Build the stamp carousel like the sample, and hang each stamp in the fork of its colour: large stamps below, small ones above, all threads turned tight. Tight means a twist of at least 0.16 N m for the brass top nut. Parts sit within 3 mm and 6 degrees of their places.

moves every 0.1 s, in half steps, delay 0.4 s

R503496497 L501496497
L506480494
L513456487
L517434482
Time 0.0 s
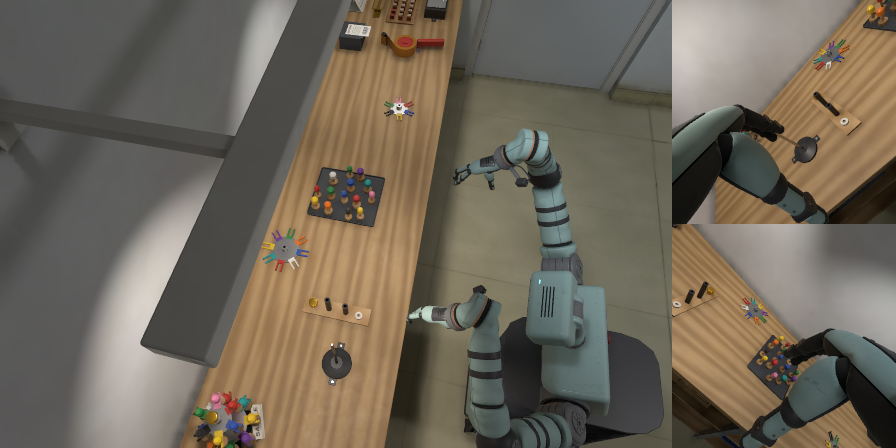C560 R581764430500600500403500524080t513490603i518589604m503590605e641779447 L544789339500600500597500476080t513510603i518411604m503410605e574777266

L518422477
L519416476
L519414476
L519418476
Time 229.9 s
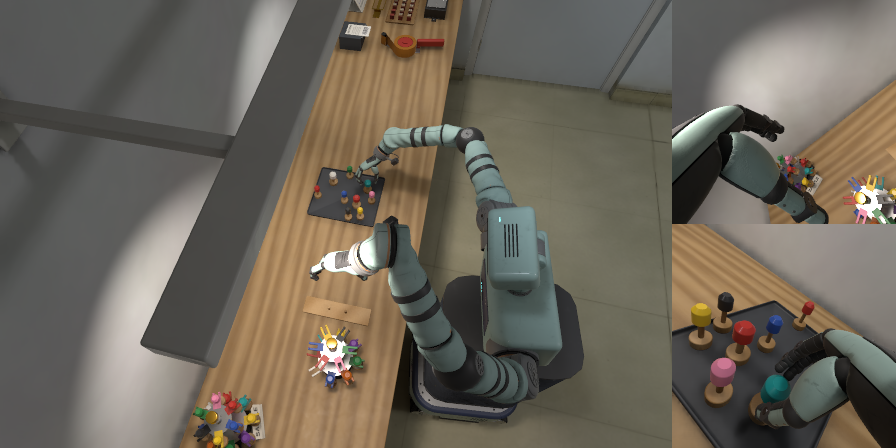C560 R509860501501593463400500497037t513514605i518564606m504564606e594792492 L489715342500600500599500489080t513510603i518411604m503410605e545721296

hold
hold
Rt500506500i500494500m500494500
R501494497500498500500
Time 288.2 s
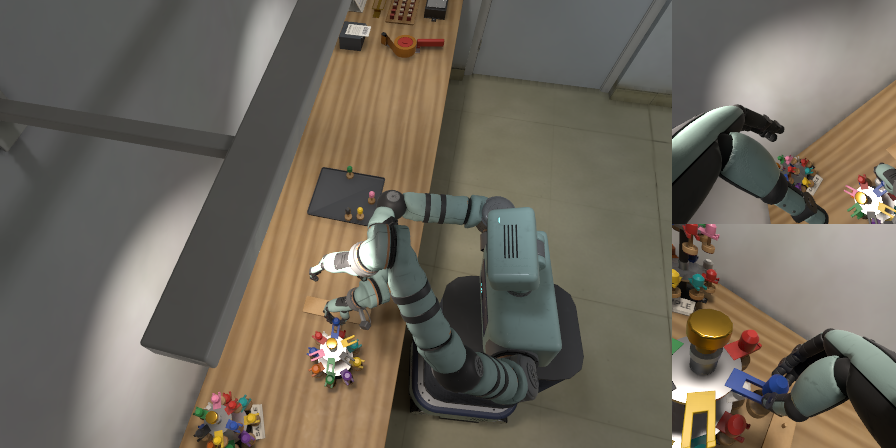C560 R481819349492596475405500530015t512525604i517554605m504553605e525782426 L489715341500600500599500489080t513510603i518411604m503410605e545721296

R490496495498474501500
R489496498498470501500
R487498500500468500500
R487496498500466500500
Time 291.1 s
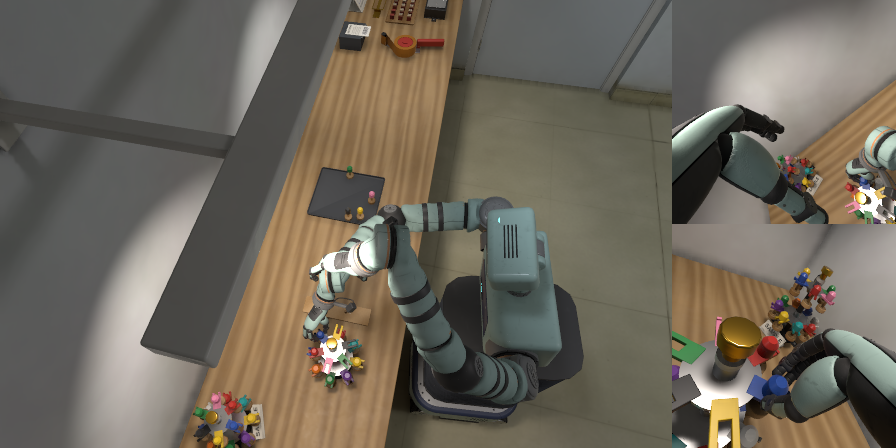C560 R469821340515596478419500442021t512523605i518556606m503555605e525795421 L489715342500600500599500489080t513510603i518411604m503410605e545721296

R485480556500508500500
R496488582500518500500
R509500596500524500500
R519510599500528500500
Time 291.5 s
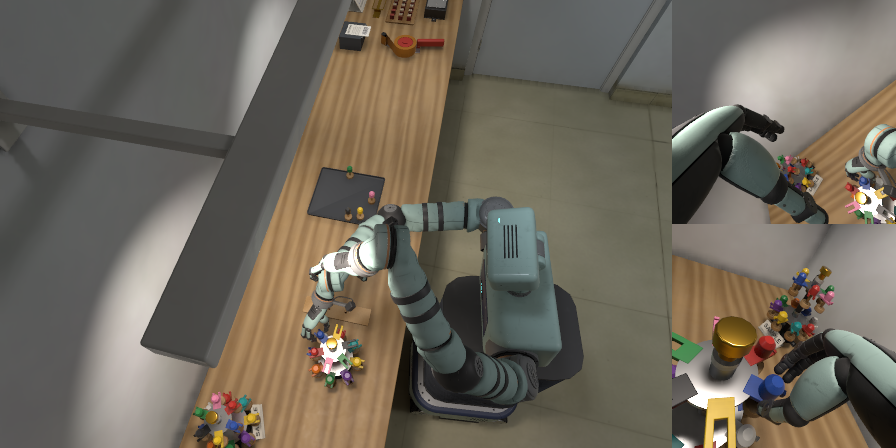C560 R467819342515596478419500442032t513517605i518561606m503561605e525793422 L489715341500600500599500489080t513510603i518411604m503410605e545721296

R525516599500530500500
R529520598500530500500
R530522595499532498500
R532522595499534498500
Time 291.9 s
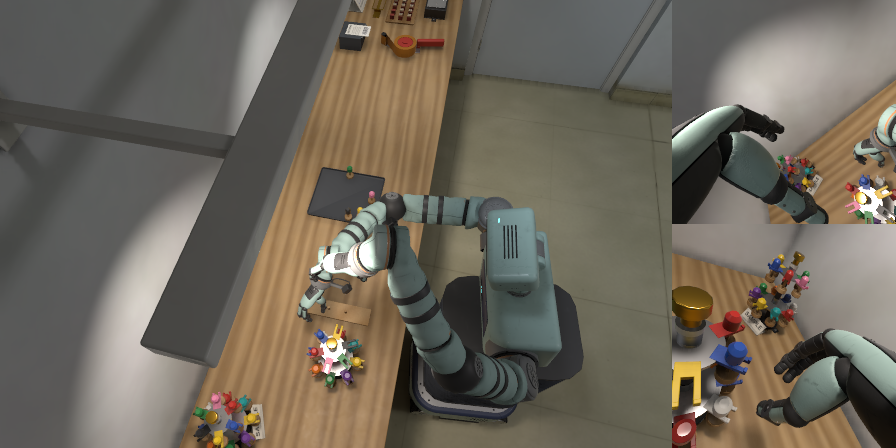C560 R466818357512596477412499452032t513517605i518561606m503561605e527794435 L489715341500600500599500489080t513510603i518411604m503410605e545721296

R531522593500534500500
R531524593500534500500
R531524593499536498500
R532522588499536498500
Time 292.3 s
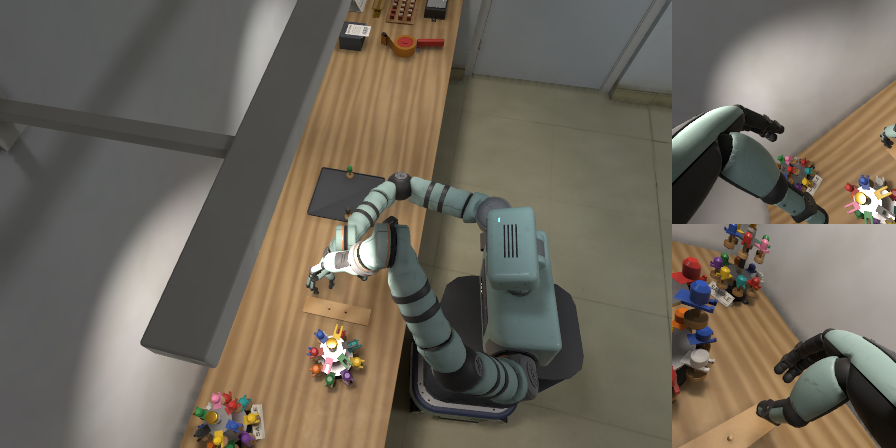C560 R471822379506596473403499474032t513517605i518561606m503561605e536797455 L489715342500600500599500489080t513510603i518411604m503410605e545721296

R531522586501536497500
R532524588502536499500
R534524588500534500500
R534524588500534500500
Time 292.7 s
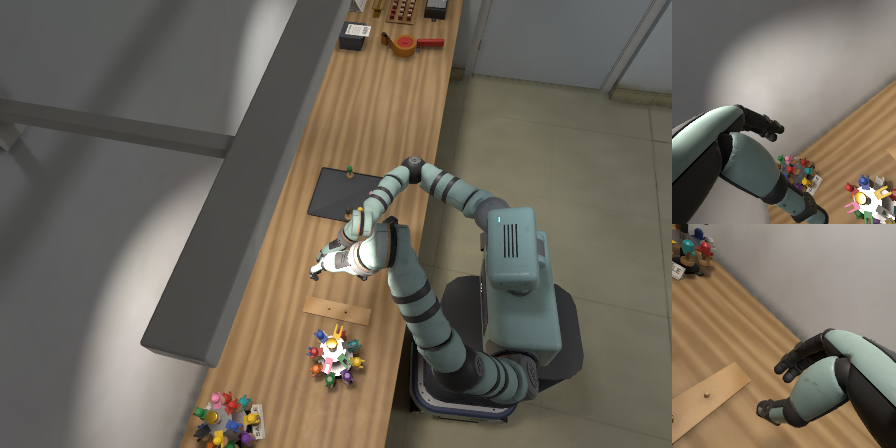C560 R478828400499596472400499501032t513517605i518561606m503561605e548797470 L489715342500600500599500489080t513510603i518411604m503410605e545721296

R532524588500536500500
R534526588499536498500
R535526590501534497500
R535524590502532499500
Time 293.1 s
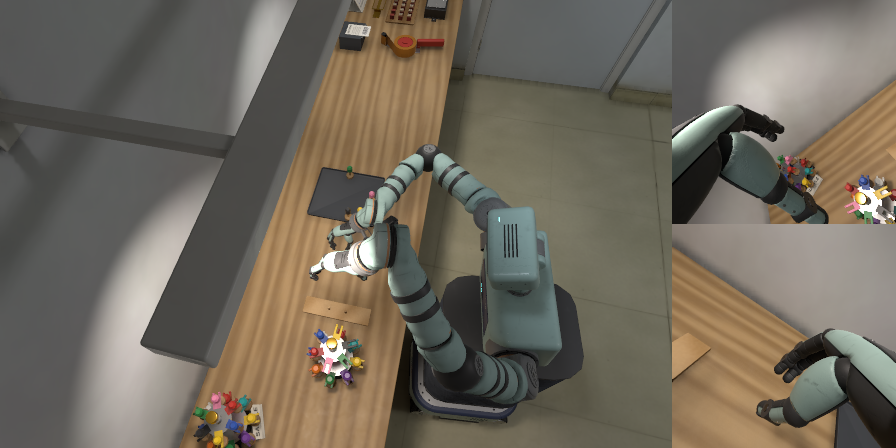C560 R484834420491596473404499527032t513517605i518561606m503561605e561796481 L489715342500600500599500489080t513510603i518411604m503410605e545721296

R535524590500532500500
R534526588500530500500
R533526586500528500500
R531522580500526500500
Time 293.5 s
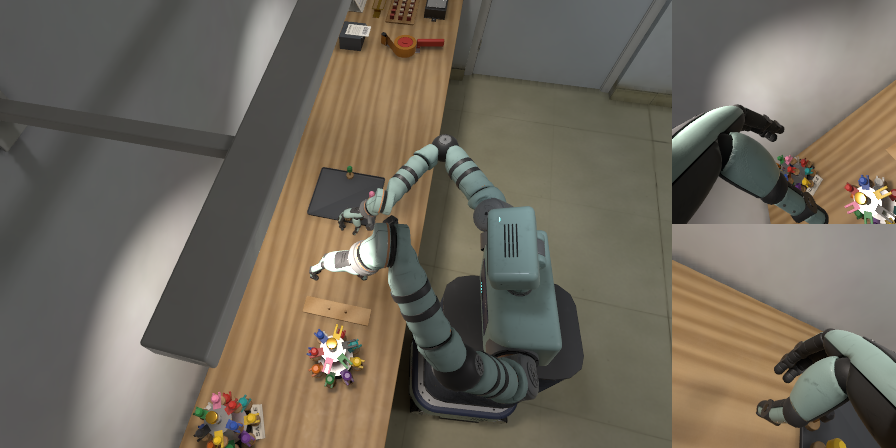C560 R492841443484596476416500555032t513517605i518561606m503561605e578792489 L489715342500600500599500489080t513510603i518411604m503410605e545721296

R526516565502520499500
R518512547502512499500
R510504524
R504498505500502500500
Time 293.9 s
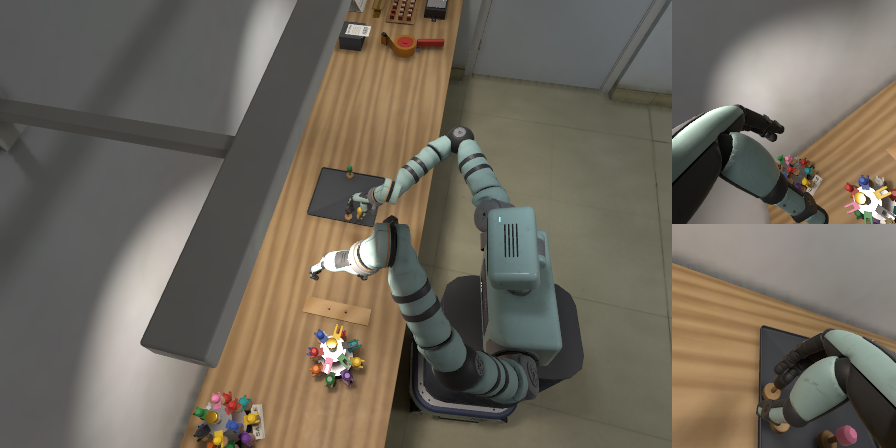C560 R498846460479595479429500570032t513517605i518561606m503561605e587788491 L489715342500600500599500489080t513510603i518411604m503410605e545721296

R501496497
hold
hold
hold
